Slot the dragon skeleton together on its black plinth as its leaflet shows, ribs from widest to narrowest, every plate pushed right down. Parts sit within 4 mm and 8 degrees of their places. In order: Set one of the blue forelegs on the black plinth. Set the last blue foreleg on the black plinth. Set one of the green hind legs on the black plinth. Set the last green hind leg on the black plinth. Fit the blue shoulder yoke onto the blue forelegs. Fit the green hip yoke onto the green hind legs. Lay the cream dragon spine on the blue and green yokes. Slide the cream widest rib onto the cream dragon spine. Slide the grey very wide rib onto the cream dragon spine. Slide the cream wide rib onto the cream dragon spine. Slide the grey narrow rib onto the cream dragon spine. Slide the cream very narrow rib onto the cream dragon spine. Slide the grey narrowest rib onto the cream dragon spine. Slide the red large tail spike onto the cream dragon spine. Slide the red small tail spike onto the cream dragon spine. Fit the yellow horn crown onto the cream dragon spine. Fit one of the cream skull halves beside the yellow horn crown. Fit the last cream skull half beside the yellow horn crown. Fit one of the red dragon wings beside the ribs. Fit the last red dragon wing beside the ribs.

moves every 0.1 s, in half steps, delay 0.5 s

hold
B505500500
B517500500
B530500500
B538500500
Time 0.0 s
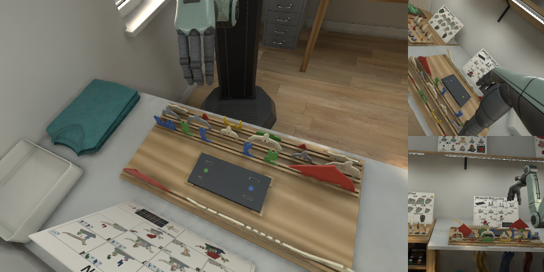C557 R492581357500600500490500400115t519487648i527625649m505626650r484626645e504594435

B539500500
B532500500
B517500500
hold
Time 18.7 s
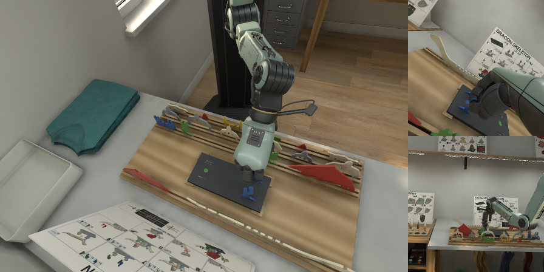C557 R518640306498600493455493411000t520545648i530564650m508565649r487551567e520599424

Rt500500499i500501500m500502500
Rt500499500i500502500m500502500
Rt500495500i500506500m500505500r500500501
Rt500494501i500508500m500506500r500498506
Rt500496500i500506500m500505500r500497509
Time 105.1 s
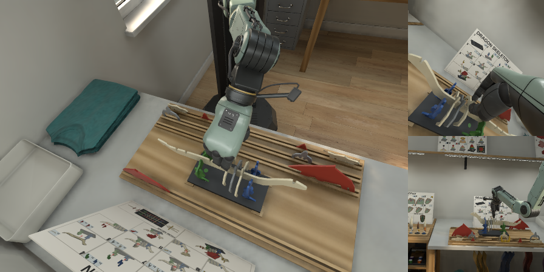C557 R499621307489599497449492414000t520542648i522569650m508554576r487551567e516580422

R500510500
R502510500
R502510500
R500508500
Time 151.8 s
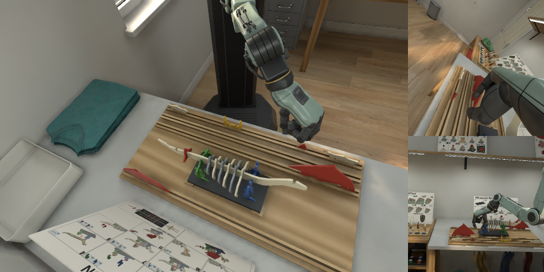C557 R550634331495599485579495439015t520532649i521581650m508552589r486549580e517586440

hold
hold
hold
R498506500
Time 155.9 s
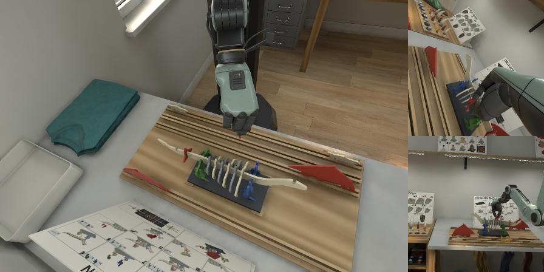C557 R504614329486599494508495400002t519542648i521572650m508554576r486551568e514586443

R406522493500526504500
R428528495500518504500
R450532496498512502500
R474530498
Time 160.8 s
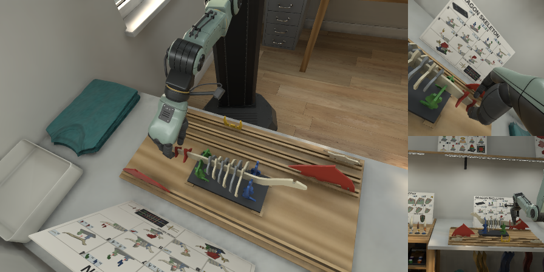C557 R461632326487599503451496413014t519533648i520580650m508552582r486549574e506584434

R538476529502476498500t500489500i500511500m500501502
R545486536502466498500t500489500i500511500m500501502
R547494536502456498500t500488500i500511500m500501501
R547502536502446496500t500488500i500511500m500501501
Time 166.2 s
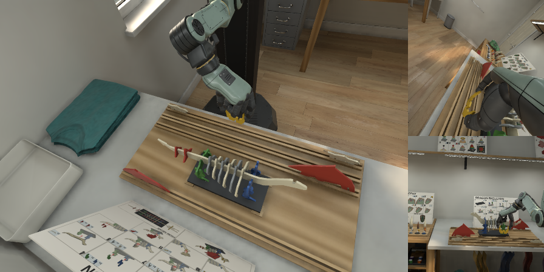C557 R508628352497600494581498441042t519515648i519599650m508553577r486551568e510587448

R536454418498556500500
R536458417498556500500
R537462415500556500500
R537468413500556502500
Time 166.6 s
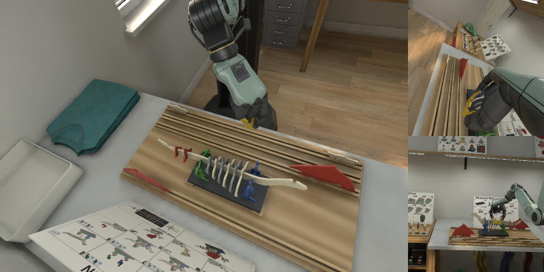C557 R514613337495600497551500414043t519515648i519599650m508554576r486551567e512586441

R539472413500554502500
R536480417500546502500
R532490422500538502500
R525506440498526502500
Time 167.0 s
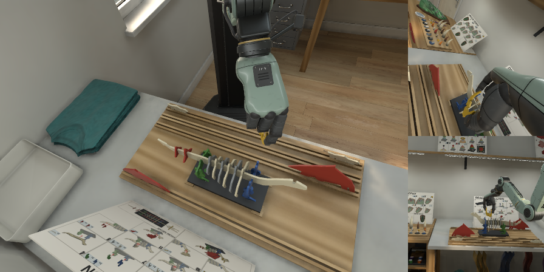C557 R522603319494600499509499400043t519515648i519599650m508554576r486551567e516582427

R517518459498516502500
R507522481500508500500
R502518494
hold
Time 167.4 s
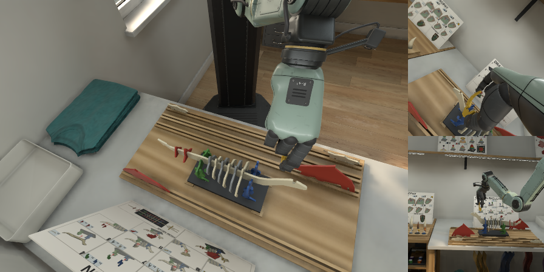C557 R531597300494600502470500405043t519515648i519599650m508554576r486551567e525571408

R498504502
hold
R500502500
hold
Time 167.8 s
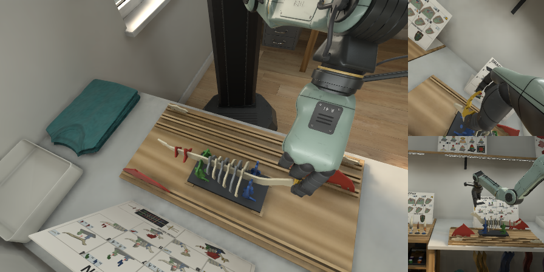C557 R535599290494600503456500410043t519515648i519599650m508554576r486551567e530564399

hold
hold
R500502502498500500500
R502506502
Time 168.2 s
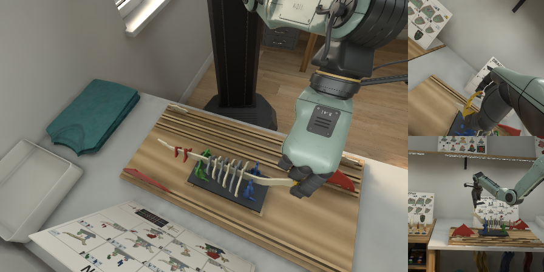C557 R535601290494600503456500410043t519515648i519599650m508554576r486551567e529564399

R502508502t499509500i502490500
R500510500500498500500
R500510500
R500508500
R500508500
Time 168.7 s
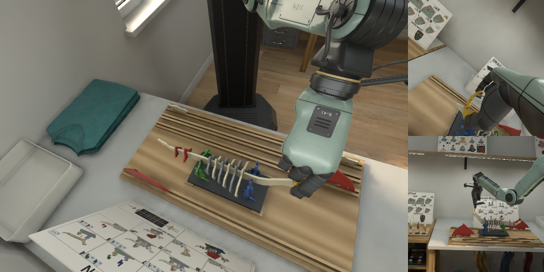C557 R535601290494600502456499410043t519515648i519599650m508554576r486551567e529565399

R500508500
R500508500t502510499i500491499
R500510500
R500510500
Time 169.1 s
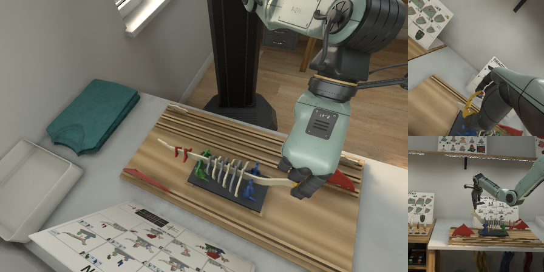C557 R535603290494600502457499410043t518514649i520598650m508554576r486551567e529565400

R500508500
hold
hold
hold
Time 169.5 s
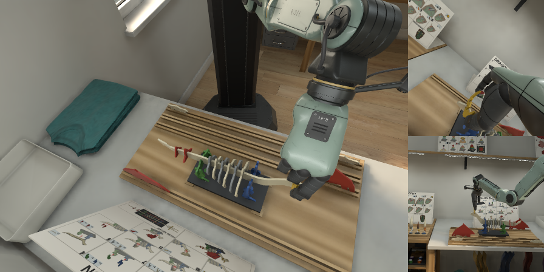C557 R535605290494600502457499410043t518514649i520598650m508554576r486551567e529565400

R500502500
R500506500
R500508500
R500508500
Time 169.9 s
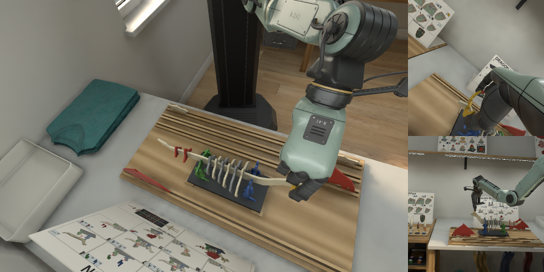C557 R535607290494600502457499410043t519514649i520598650m508554576r486551567e529566401

hold
hold
R500500500
hold
hold
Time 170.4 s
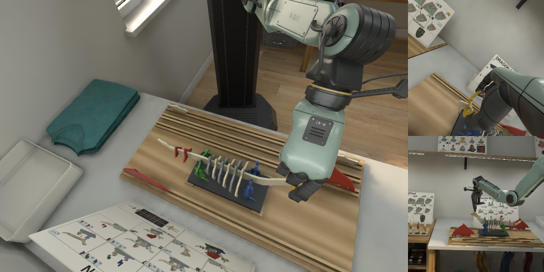C557 R535608290494600502457499410043t519514649i520598650m508554576r486551567e529566401

hold
R500502500
R500504500
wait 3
R500500500t500505500i500495500
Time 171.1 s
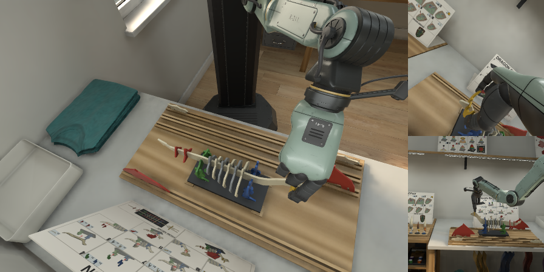C557 R535608290494600502457499410043t519514649i520598650m508554576r486551567e529566401

R500498500t500499500i500499500
Ri500501500
hold
Rt500499500i500501500
Ri500501500
Rt500495500i500505500m500500501r500500501
Rt500493500i500507500m500499506r500498506
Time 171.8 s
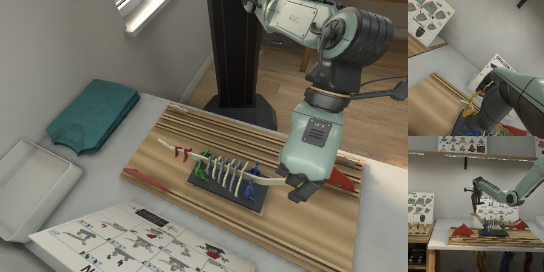C557 R535609290494600502457499410045t519513649i519599650m508554576r486551567e529566401

Ri500505500m500500507r500499506
R500494500m500500507r500499506
R500484502t501502500i500499500m500500509r500499508
R500470502t501506500i500495500
R500460502t500509500i500492500r500499504
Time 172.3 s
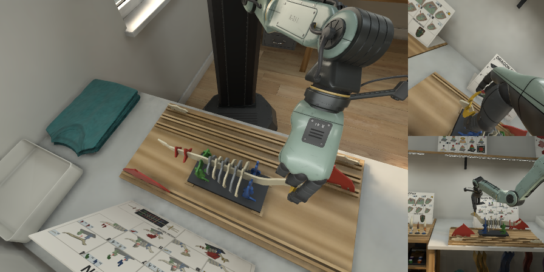C557 R535608290494600502457499410049t519510649i519603650m508554577r486551568e529566401

R514464507500502500500t500511500i500490500m500500501
R531474518t500511500i500489500
R552494530500502500500t500510500i500489500
R569514541498504498500t500509500i500489500
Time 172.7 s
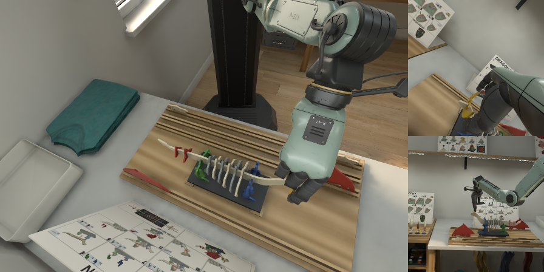C557 R535606290494600502457499410054t519507649i519606650m508553587r486549578e529566401

R575530546496506498500t500509500i501489500
R575542546496506496500t500509500i501489500
R573548546496506496500t500510500i501488500
R573552544496508496500t500510500i500495500
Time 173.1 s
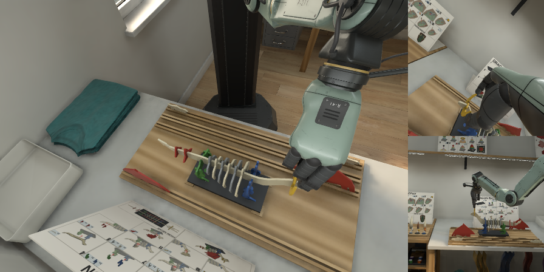C557 R540599293495600501456499410035t519519649i519593650m508553590r486548580e531566401

R571556543496510496500t500503500i500496500
R569560541496508496500t500503500i500498500
R563566539496508494500t500501499i500497499
R559570537496508494500t501500500i500499500
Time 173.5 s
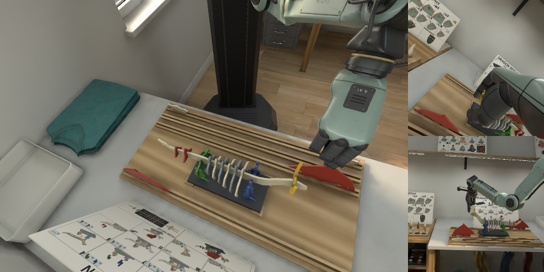C557 R556607303497600498452497412017t519530649i520580650m508553590r486548580e537570409

R552572532496506496500
R542572527496504498500t500503500i500497500m500500499r500500499
R531566520t500508498i501493498m500499496r500500496
R517556511498502498500t500501500i500500501m500499500r501500500
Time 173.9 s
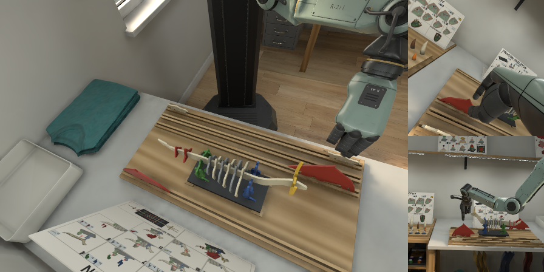C557 R572619312500600495446496416008t519536649i521574650m508553590r486548580e542573416

R508538505t500499501i500503501m500500501r500500501
R502524500
R500512500
R498504500
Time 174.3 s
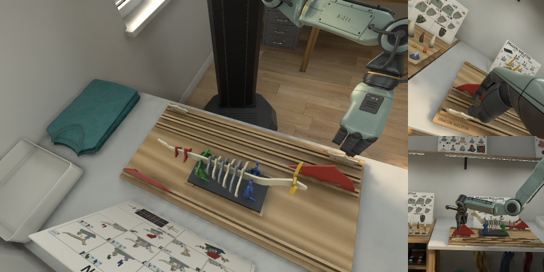C557 R583635319502600493443495418005t520538649i521572650m508553589r486548579e546574420

hold
hold
hold
R500506500
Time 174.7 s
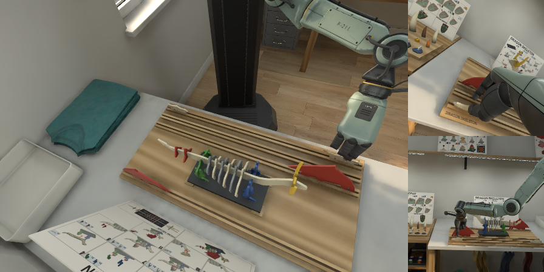C557 R584643319502600492442495419005t520539649i521573650m508552589r487548579e547573420

R500512502
R500516502
R498520502
R498520500
R500520500t500504500i500498500
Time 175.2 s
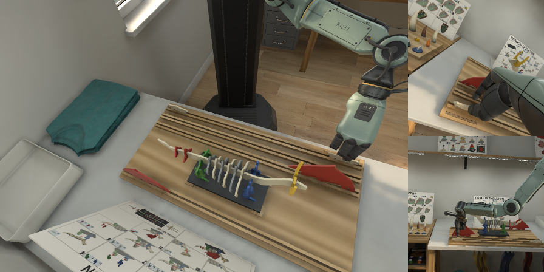C557 R584644319503600492442495419005t520539649i521573650m508552589r486548579e547573420

R500514500t500507500i500494500
R500508500
Rt500506500i501494500
Rt500506500i501494500
